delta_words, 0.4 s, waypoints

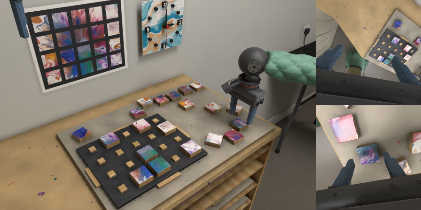R 296 546 741, 0 100 0, -58 0 82, 64. L -315 180 487, 0 100 0, 58 0 81, 110. Camera 611, 0 56 83, 100 -1 0

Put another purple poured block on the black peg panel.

R left 1 down 28 tipaway 0 L right 0
